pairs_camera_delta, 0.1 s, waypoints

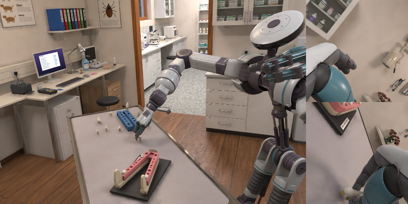R -90 196 1536, -39 82 41, -44 22 -87, 3, tips 21 40 153, 24 71 155, 9 54 85. L 256 -77 605, -96 21 19, 16 -17 97, 119, tips 21 14 152, 30 -130 154, 6 -130 154. Base. Camera 740, -5 -94 -33

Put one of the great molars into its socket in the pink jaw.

R: position x=-1 y=-17 z=-7 rotation rx=+0.0 ry=-0.1 rz=+0.1 grip=-3 thumb thumb_x=+1 thumb_y=+10 thumb_z=-3 index index_x=+2 index_y=-10 index_z=-3 middle middle_x=+0 middle_y=+0 middle_z=-4 | L: position x=+1 y=+0 z=+0 rotation rx=+0.1 ry=-0.1 rz=-0.3 | base forward=+0 left=+0 turn_left=+0.0
